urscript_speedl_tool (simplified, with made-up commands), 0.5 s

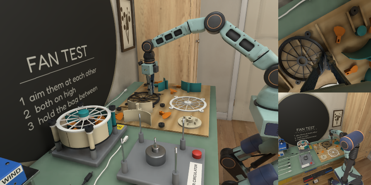R 51 402 1069, 2 100 6, 55 -6 83, 11. Base. Camera 442, -2 36 93, 100 6 0

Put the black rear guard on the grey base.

speedl(in_tool([-0.010, -0.009, -0.110, 0.00, 0.00, 0.00]), a=5)
rq_move(255)
set_base([0.000, 0.000, 0.000])
